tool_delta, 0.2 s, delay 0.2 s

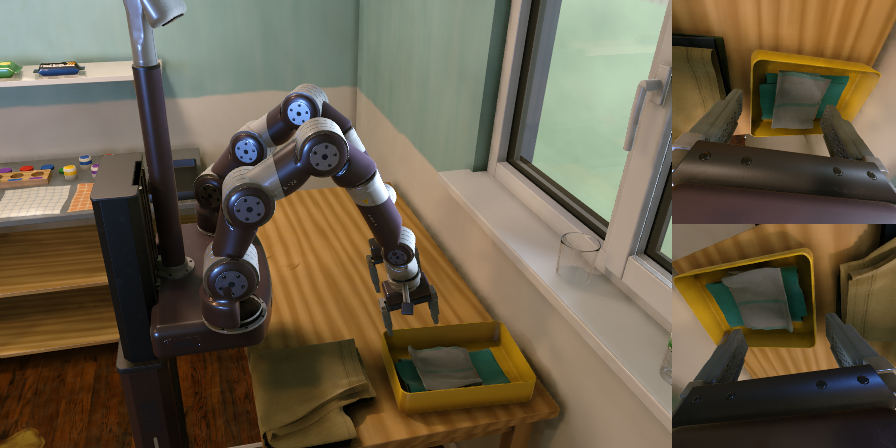R 179 845 1066, 20 97 13, -97 22 -14, 94. L 161 846 1230, 23 97 -6, 97 -22 13, 94. Base. Camera 1074, 1 49 87, 100 -1 0

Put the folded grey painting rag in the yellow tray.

R500501491499501500500 L506499491502501499500 B500500500
